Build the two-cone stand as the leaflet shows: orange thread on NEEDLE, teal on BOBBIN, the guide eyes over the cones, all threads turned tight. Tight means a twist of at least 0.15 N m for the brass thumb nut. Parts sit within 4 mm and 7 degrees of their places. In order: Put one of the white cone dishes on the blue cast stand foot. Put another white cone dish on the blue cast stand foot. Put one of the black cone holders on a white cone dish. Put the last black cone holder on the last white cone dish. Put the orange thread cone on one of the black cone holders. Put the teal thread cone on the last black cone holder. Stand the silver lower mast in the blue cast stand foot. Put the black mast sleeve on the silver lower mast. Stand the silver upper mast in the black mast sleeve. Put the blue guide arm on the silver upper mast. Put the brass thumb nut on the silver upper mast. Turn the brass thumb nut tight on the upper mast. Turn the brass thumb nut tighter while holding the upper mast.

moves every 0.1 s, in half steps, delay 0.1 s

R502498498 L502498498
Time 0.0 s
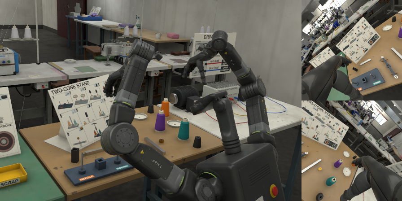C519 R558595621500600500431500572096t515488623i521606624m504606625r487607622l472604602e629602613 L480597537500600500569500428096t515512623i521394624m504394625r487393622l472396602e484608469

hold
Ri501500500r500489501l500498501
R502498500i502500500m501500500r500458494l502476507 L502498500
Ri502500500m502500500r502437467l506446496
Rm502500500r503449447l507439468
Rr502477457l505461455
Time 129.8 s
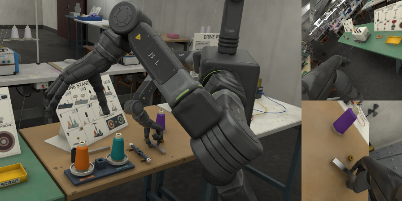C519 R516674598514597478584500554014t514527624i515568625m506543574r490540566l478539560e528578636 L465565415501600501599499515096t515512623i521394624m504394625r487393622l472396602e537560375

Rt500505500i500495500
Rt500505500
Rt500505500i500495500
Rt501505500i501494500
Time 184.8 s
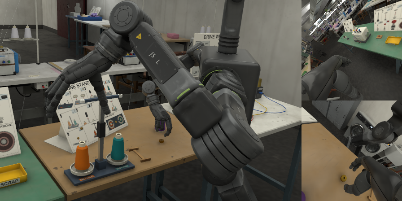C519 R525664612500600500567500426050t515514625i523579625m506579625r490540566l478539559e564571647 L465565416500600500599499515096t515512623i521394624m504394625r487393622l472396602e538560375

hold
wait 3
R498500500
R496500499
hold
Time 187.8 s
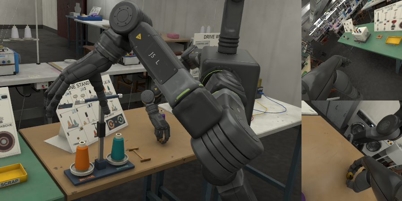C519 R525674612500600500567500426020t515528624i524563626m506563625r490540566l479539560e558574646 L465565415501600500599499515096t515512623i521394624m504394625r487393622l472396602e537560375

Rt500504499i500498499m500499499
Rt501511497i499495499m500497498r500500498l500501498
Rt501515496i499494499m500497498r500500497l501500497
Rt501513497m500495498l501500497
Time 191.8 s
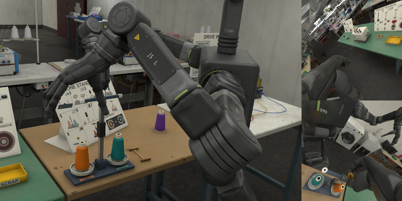C519 R460588537500600500546500411016t515530624i524561625m506561625r490543556l478541551e500548609 L465565415501600501599499515096t515512623i521394624m504394625r487393622l472396602e537560375

hold
hold
hold
hold
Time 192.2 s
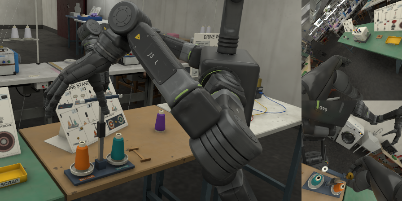C519 R459589537500600500546500411016t515530624i524561625m506561625r490543556l478541551e500549609 L465565415501600500599499515096t515512623i521394624m504394625r487393622l472396602e537560375

hold
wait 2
R507498503t503517495
hold
hold
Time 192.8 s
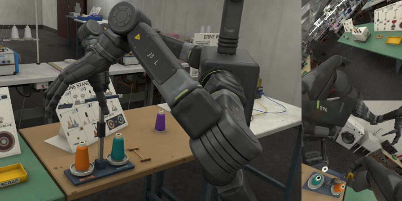C519 R460589537500600500546500411016t515530624i524561625m506561625r490543556l478541551e500549609 L465565415501600501599499515096t515512623i521394624m504394625r487393622l472396602e537560375

R503496504
hold
hold
Re502484498
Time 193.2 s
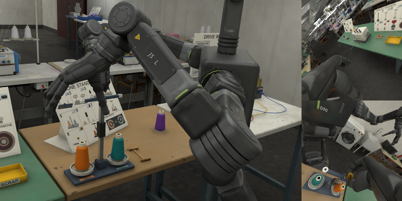C519 R460589537500600500546500411016t515530624i524561625m506561625r490543556l478541551e501549610 L465565415501600501599499515096t515512623i521394624m504394625r487393622l472396602e537560375

Re505464495
R502498502e509444491
Re510442488
Re512438484
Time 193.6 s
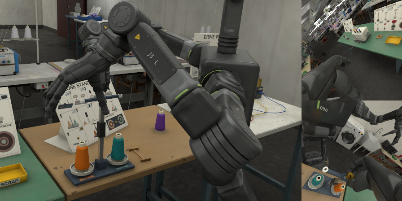C519 R460589537500600500546500411016t515530624i524561625m506561625r490543556l478541551e502543609 L465565415501600501599499515096t515512623i521394624m504394625r487393622l472396602e537560375

Re511440480
Re510440474
Re512442472
R502498502e511444468
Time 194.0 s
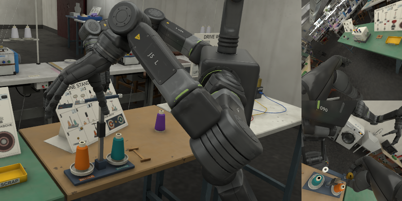C519 R460589537500600500546500411016t515530624i524561625m506561625r490543556l478541551e504532606 L465565415501600501599499515096t515512623i521394624m504394625r487393622l472396602e537560375

Re509452468
hold
hold
hold
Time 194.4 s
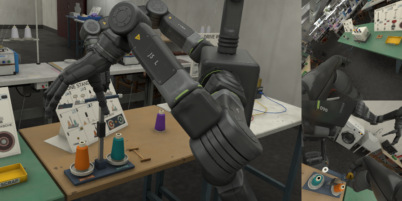C519 R460589537500600500546500411016t515530624i524561625m506561625r490543556l478541551e506523601 L465565415501600501599499515096t515512623i521394624m504394625r487393622l472396602e537560375

R503502504
R505504503500500498500
R505508503
R504508501
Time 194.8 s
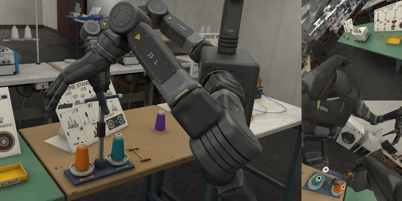C519 R460590537501600500546500411016t515530624i524561625m506561625r490543556l478541551e506523601 L465565415501600501599499515096t515512623i521394624m504394625r487393622l472396602e537560375

R502510502
R502508502
R500508502
R500508502
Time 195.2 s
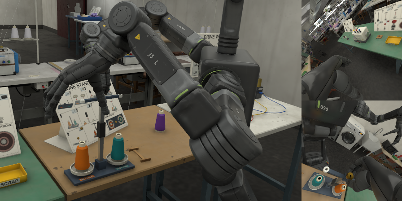C519 R460592537501600500546500411016t515530624i524561625m506561625r490543556l478541551e505524601 L465565415501600501599499515096t515512623i521394624m504394625r487393622l472396602e537560375

R502508502
R503508504
hold
R502502502
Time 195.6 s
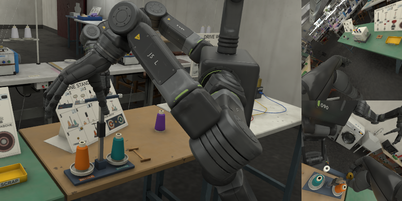C519 R460594537501600500546500411016t515530624i524561625m506561625r490543556l478541551e505525601 L465565415501600501599499515096t515512623i521394624m504394625r487393622l472396602e537560375

R502500502t503517495i498490497m500494498
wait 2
R502500502498516500500e509502517
R502500502498536500500
R503500504500562500500
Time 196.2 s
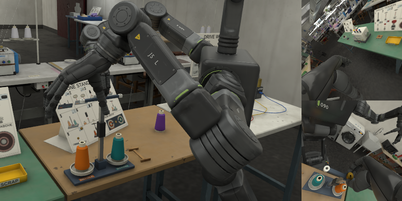C519 R460594537501600500544499410016t515530624i524561625m506561625r490543556l478541551e505525602 L465565415501600501599499515096t515512623i521394624m504394625r487393622l472396602e537560375

R503500506500576500500e544476540
R503500504500586500500e548474539
R502500502500586502500e547468527
R502500502500576502500
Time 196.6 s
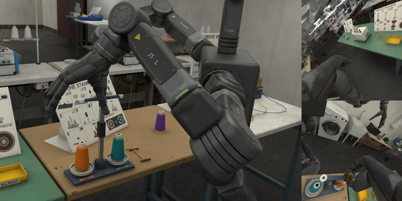C519 R460594537501600500500500400016t515530624i524561625m506561625r490543556l478541551e513522609 L465565415501600501599499515096t515512623i521394624m504394625r487393622l472396602e537560375

R502500502498560500500
R500500502498534500500
R500500502500516500500
hold
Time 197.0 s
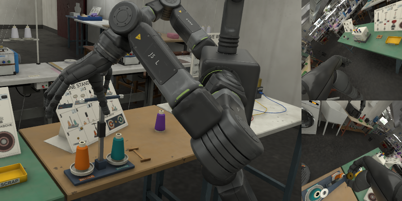C519 R461594537500600499460499408016t515530624i524561625m506561625r490543556l478541551e519513609 L465565415501600501599499515096t515512623i521394624m504394625r487393622l472396602e538560375

hold
hold
hold
Rt502509498i499495499m500497499
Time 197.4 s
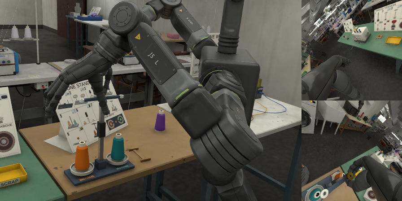C519 R461594537500600499458499409017t515529625i524561626m507561625r490543556l478541551e520512608 L465565415501600501599499515096t515512623i521394624m504394625r487393622l472396602e537560375

Rt500501500i500499500m500499500
Rt500499500i500501500m500501500
R500502502t500499500i500502500m500502500
Rt500498500i500502500m500503500
R500500502t500498500i500503500m500503500
Rt500494500i500507500m500508500r500498504l500500502
Rt500495500r500499504l500499503
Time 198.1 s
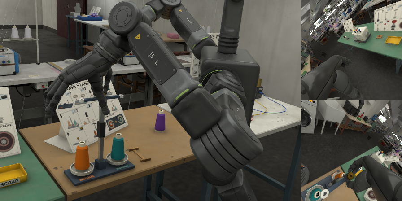C519 R461594537500600499458500409022t515527625i524564625m507564626r490543556l478541551e519513608 L465565415501600501599499515096t515512623i521394624m504394625r487393622l472396602e537560375

Rt500497500r500498507l501497504
Rl501498505
Rr500500503l500500503
Rr500500502l500501503
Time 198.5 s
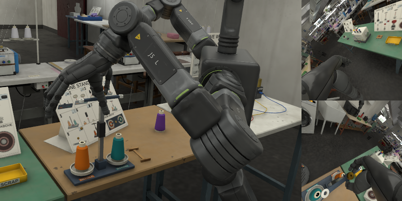C519 R461594537500600499458500409033t514523625i524570626m507571626r490541562l479539556e519513608 L465565415501600501599499515096t515512623i521394624m504394625r487393622l472396602e537560375

R500496502r500500502l500500502
R502494502
R502492502500486500500r500500502
R502494502500462500500l501500501
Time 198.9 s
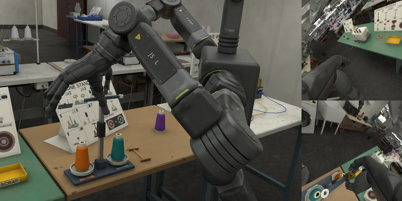C519 R460594537500600499458500409033t514522625i524570626m507571626r490541565l478539559e520512608 L465565415501600501599499515096t515512623i521394624m504394625r487393622l472396602e537560375

R501498504500430500500
R499500504500402500500
R499500504500382500500
R498500502500374500500
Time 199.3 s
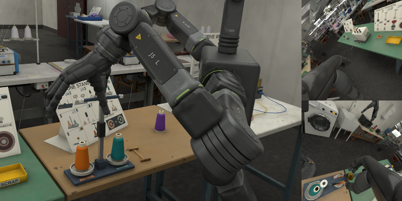C519 R461593537500600500496500400033t514523625i524570626m507571626r490541566l479539560e513523611 L465565415501600501599499515096t515512623i521394624m504394625r487393622l472396602e537560375

R500500500500374498500e423550420
R502500500500372498500
R504498497500372500500
R504498499502374500500
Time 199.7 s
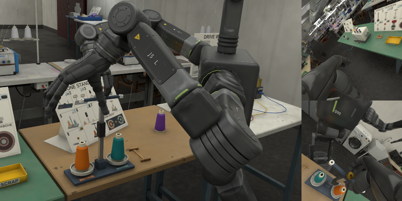C519 R460593537500600499570499429033t514523625i524570626m507571626r490541566l479539560e499534599 L465565415501600500599499515096t515512623i521394624m504394625r487393622l472396602e537560375

R504498501502372500500
R502498502502374500500e476500408
R502498502502374502500e488482421
R502498502502374502500e502462433
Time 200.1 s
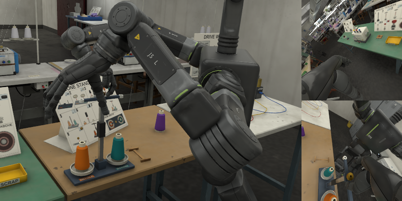C519 R460593537501600499600499504033t514523625i524570626m507571626r490541566l479539560e492538582 L465565415501600501599499515096t515512623i521394624m504394625r487393622l472396602e537560375

R504498501502372502500e514444443
R504498501502372502500
R502498502502372502500e522448487
R502498502502374502500
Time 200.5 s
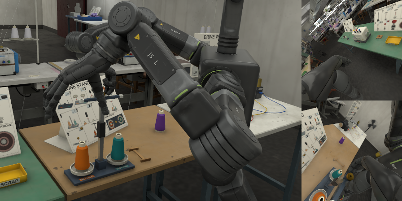C519 R460593537501600500565500576033t514523625i524570626m507571626r490541566l479539560e494529573 L465565415501600501599499515096t515512623i521394624m504394625r487393622l472396602e537560375

R501498504502372502500
R503498504500374500500
R502496502500374500500
R502498502500374500500
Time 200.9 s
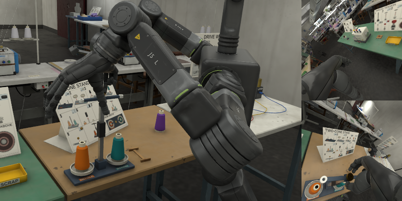C519 R460593537500600501489499599033t514523625i524570626m507571626r490541566l479539560e498522578 L465565415501600501599499515096t515512623i521394624m504394625r487393622l472396602e537560375

R502498502500372500500
R502498502500374500500
R502498502500384500500
R502498502500402500500
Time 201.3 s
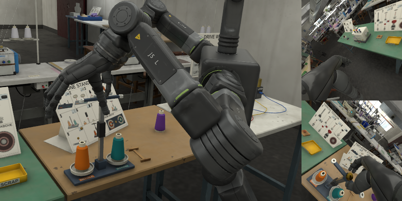C519 R461593537500600500419500559033t514523625i524570626m507571626r490541566l479539560e504521595 L465565415501600501599499515096t515512623i521394624m504394625r487393622l472396602e537560375

R500500502500432500500
R500498502498464500500
hold
hold
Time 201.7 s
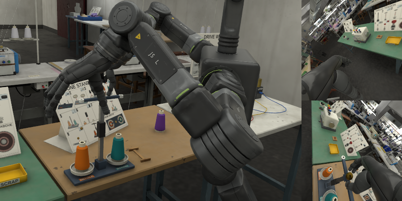C519 R461593537500600501401500513033t514523625i524570626m507571626r490541566l479539560e509525608 L465565415501600500599499515096t515512623i521394624m504394625r487393622l472396602e538560375

R500500502500502500500
Rt501504500i500497500m500497500
Rt501506500i500494500m500494500
Rt500506500
